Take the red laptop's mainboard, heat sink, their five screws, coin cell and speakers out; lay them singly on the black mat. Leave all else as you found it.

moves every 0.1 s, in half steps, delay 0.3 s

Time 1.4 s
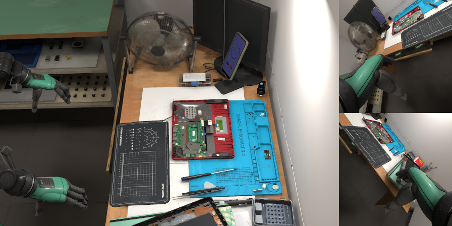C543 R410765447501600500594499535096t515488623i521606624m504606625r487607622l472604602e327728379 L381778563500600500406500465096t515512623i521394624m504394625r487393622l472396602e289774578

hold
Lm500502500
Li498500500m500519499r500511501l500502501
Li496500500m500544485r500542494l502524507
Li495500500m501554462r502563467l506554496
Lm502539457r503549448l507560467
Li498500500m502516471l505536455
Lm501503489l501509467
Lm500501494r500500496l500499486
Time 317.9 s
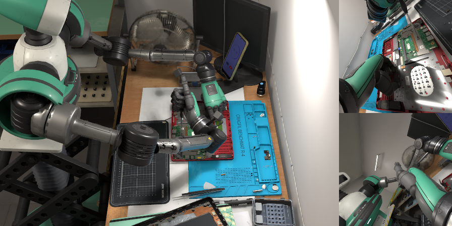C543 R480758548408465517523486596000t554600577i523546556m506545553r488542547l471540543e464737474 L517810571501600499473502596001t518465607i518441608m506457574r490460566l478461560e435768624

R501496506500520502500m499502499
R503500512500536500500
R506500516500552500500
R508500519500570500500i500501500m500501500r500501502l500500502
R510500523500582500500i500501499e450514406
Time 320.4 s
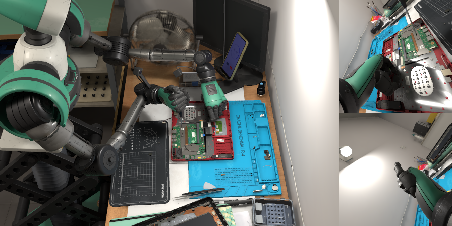C543 R504756549593465498492486401000t554600577i523546556m505545553r487542546l471541543e428779499 L517810571501600499473502596001t518465607i518441608m506457574r490460566l478461560e435768624

R500504504500488500500m500502499e508498481
R501504506500486500500
R502504504500490500500e508498483
R500502502
hold
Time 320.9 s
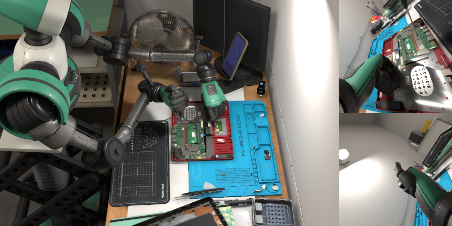C543 R504756549593465493487486402000t554600577i523546556m505544553r487542546l471541543e434775501 L517810571501600499473502596001t518465607i518441608m506457574r490460566l478461560e435768624

hold
R502504500500496500500
R502508502500494500500e507498489
R502508502500492500500e509498487
R500504504500492500500
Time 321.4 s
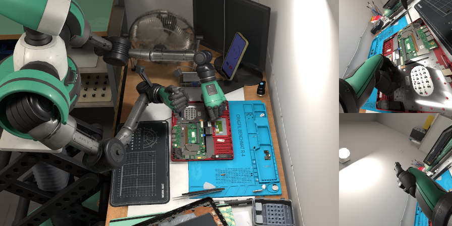C543 R504757549593464496490486401000t554600577i523546556m505544553r487542546l471541543e434775500 L517810571501600499473502596001t518465607i518441608m506457574r490460566l478461560e435768624

R500504502500494502500
R500504502500494502500
R502504502500494500500
Ri500501500m500501500r500501502l500500502e490506497
R500504500500498500500i500501499
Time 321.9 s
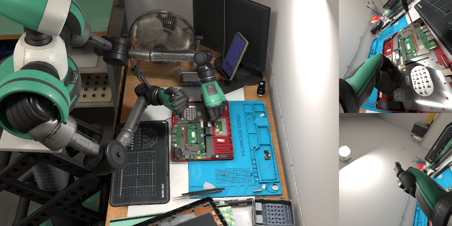C543 R504758550594465501496486401000t554600577i523546556m505544553r487542546l471541543e435775497 L517810571501600499473502596001t518465607i518441608m506457574r490460566l478461560e435769624

Rr500501501
R502504500i500501499
Ri500502499m500503499r500502497l499502497
hold
R504504500
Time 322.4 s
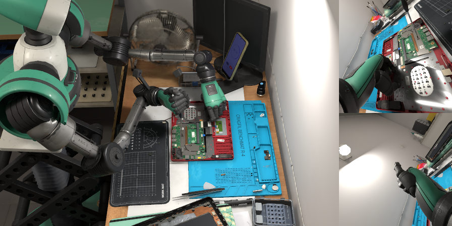C543 R504758550594465503498486401000t554600577i523546556m505544554r487542548l471540545e434776496 L517810571501600499473502596001t518465607i518441608m506457574r490460566l478461560e435768624

hold
R502504502500492500500
R501504506500482498500
R499504508500472498500
R497504508500464498500
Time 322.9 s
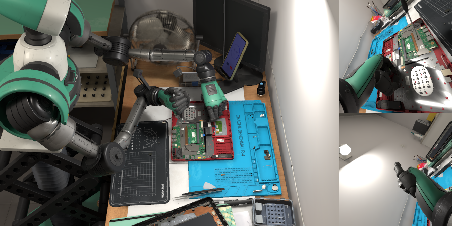C543 R504758550594465505500486401000t554600577i523546556m505545553r487542546l471541543e434776496 L517810571501600499473502596001t518465607i518441608m506457574r490460566l478461560e435768624

R495504509502458498500
R495504511502458498500
R493504511500458500500
R493504509500458498500
R493504509500458498500
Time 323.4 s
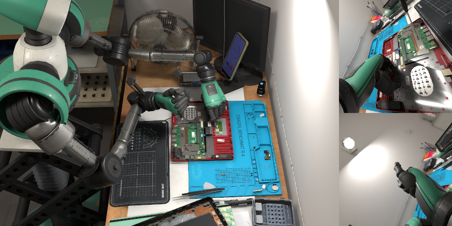C543 R503758553589465529526487404000t554600577i523547556m505545553r487542546l471541543e433777486 L517810571501600499473502596001t518465607i518441608m506457574r490460566l478461560e435768624

R491504509500456498500 Li500498501
R491504507500456498500
R490504505502458500500
R490504505502458500500
R488504505500458498500
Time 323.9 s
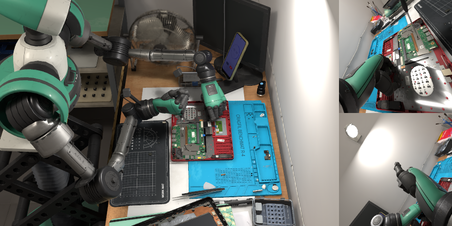C543 R500758557570465562562486422000t554600577i523547556m505545553r487542546l471541543e434774468 L517810571501600499473502596001t518465607i518441607m506457574r490460566l478461560e435768624

R488504505500456498500
R488504503500456500500
R490504501502456500500 Li499499502
R488504501502458500500
R488504501500458500500
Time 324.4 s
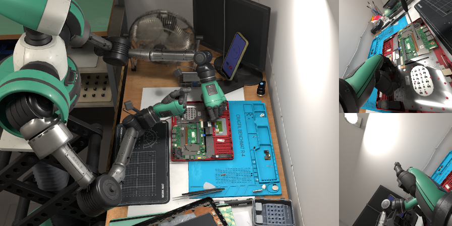C543 R496758559543465583585486449000t554600577i523547556m505545553r487542546l471541543e435767455 L517810571501600498473502596001t518465607i518441607m506457574r490460566l478461560e435768624

R490506499500458500500
R490506499500456500500
R490504497500456500500
R490506497500458500500
R491506495500458500500
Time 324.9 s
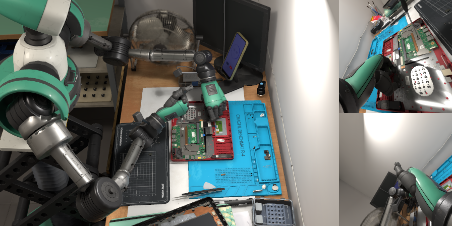C543 R492758560511464593598486483000t554600577i523547556m505545553r487542546l471541543e438758446 L517810571501600499473502596001t518465607i518441608m506457574r490460566l478461560e435768624

R491506495500458500500
R491504495500458502500 Li500499503
R491504495502456502500
R493504493502456500500
R493504493500456500500 Li499498502
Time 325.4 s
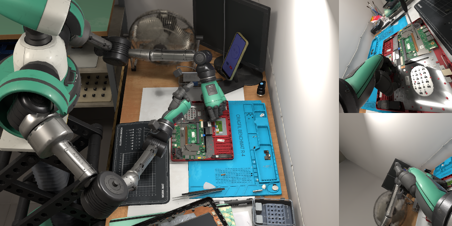C543 R488758559481464591598486515000t554600577i523547556m505545553r487542546l471541543e442750443 L517810571501600499473502596001t518465607i518441608m506457574r490460566l478461560e435768624

R493504493500458500500
R493504491500458500500
R493504491500458500500
R495504490500456500500
R495504490502456502500 Li499498501
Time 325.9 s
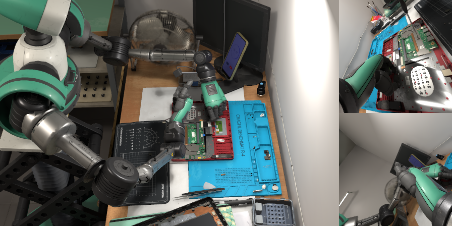C543 R484758556446464577584486552000t554600577i523547557m505545553r487542546l471541543e452739447 L517810571501600499473502596001t518465607i518442608m506457574r490460566l478461560e435768624

R497504490502456502500
R497504490500458500500
R499504488500458500500
R499504488500456500500
R499504488502456502500
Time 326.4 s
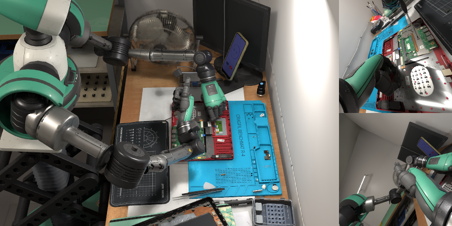C543 R481758553424464555562486577000t554600577i523547557m505545553r487542546l471541543e458736455 L517810571501600499473502596001t518465607i518441608m506457574r490460566l478461560e435768624

R499504490500458502500
R501504492500464502500
R501504494500474500500
R502504496502484502500
hold
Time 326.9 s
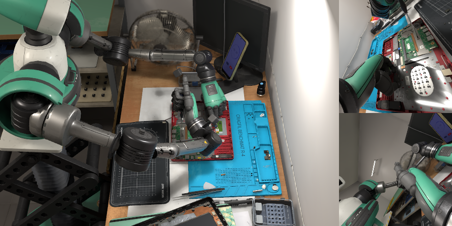C543 R480758549409465523529486595000t554600577i523547557m505545553r487542546l471541544e463736471 L517810571501600499473502596001t518465607i518441608m506457574r490460566l478461560e435768624

R502504500500498502500
hold
R502500500
R502494500
R500490502
R500492504502510500500m500502499l500501499 Li499498502
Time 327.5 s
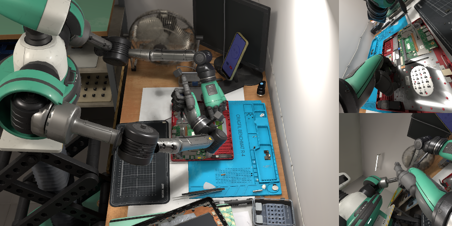C543 R480758548408465517523486596000t554600577i523547557m505545553r487542546l471541544e464737474 L517810571501600499473502596001t518465607i518441608m506457574r490460566l478461560e435768624

R501496508500520500500
R503500510500538500500
R504500516500554500500
R508500519500570502500i500501500m500501500r500501502l500500502
R510498523498582502500e452510406
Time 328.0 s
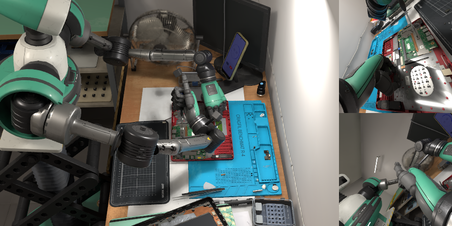C543 R480756549410464525531486594000t554600577i523547556m505545553r487542546l471540543e463735467 L517810571501600498473502596001t518465607i518441608m506457574r490460566l478461560e435768624

R514500523498590502500i501501499r500501501e441528413
R516500522498592500500r500501500l500501501e431552429
R520500518498590500500i500502498m500502498r500502497l500501499e423574451
R521500514498588502500m500503498l500502497e421590476
R523500510500588502500e422600502
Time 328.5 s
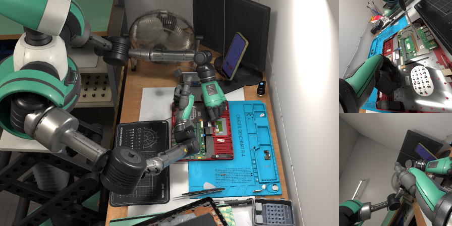C543 R484756556439463570578485561000t554600577i523546557m505544554r488542548l471540545e454738450 L517810571501600498473502596001t518465607i518441608m506457574r490460566l478461560e435768624

R523502508500588502500e429604529
R526500503500590502500e439600554
R530500499500594502500e452594579
R529502493500596504500e462584602
R529502491500596504500e468572620
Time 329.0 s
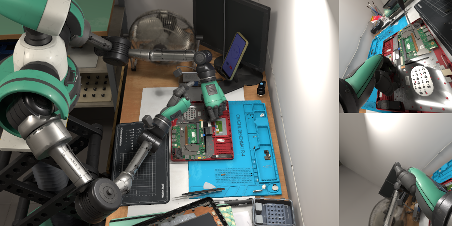C543 R492756560511464592597485483000t554600577i523546556m505545553r488542546l471541543e433764448 L517810571501600499473502596001t518465607i518441608m506457574r490460566l478461560e435768624

R525504487500594504500e475560633
R522504484500594502500e482542640
R520504478502594502500e490524644
R518502476502594502500e500502643
R510502479502584504500e524482618
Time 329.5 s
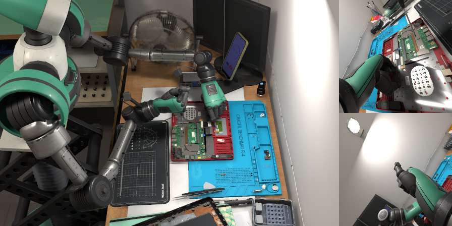C543 R500756557569464562562485423000t554600577i523546556m505545553r488542546l471541543e426779470 L517810571501600499473502596001t518465607i518441608m506457574r490460566l478461560e435768624

R504500483500570504500e547464588
R503500486500552502500e548462560
R503502490500536500500e526474544
hold
R502504502500498502500
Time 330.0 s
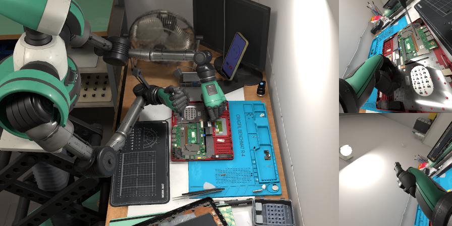C543 R504756549594465496490486401000t554600577i523546556m505545553r488542546l471541543e432776502 L517810571501600499473502596001t518465607i518441608m506457574r490460566l478461560e435768624

R500502504500488502500m500502499e506502481
R500504504500486500500l500501499
R500502502502490500500
hold
R500500502500498500500
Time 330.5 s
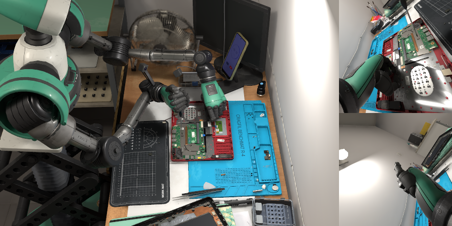C543 R504757548593465490485486402000t554600577i523546556m505545553r488542546l471541543e433775502 L517810571501600499473502596001t518465607i518441608m506457574r490460566l478461560e435768624

Re508496497
hold
hold
R502504500500498500500
R502506502500494500500e507498491
